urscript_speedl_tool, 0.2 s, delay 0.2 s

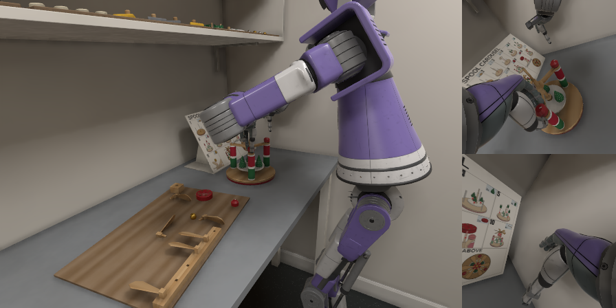R 184 328 1429, -5 91 42, -11 -42 90, 96, tips 15 -12 123, 21 106 124, 4 106 125, -13 107 122. L 66 342 1042, 3 100 0, 12 0 -99, 30, tips 15 -24 124, 24 -70 125, 6 -70 125, -10 -40 66. Base. Camera 501, -1 33 94, 100 4 0

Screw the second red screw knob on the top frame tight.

speedl(in_tool([0.000, 0.000, 0.000, 0.00, 0.00, 0.00]), a=5) # right
rq_move(0) # right
set_thumb([0.000, 0.000, 0.000]) # right
set_index([0.000, 0.000, 0.000]) # right
set_middle([0.000, 0.000, 0.000]) # right
set_ring([0.000, 0.000, 0.000]) # right
speedl(in_tool([0.002, -0.005, -0.005, 0.04, 0.02, -0.96]), a=5) # left
rq_move(175) # left
set_thumb([0.000, 0.000, 0.000]) # left
set_index([0.000, 0.000, 0.000]) # left
set_middle([0.000, 0.000, 0.000]) # left
set_ring([0.000, 0.000, 0.000]) # left
set_base([0.000, 0.000, 0.00])
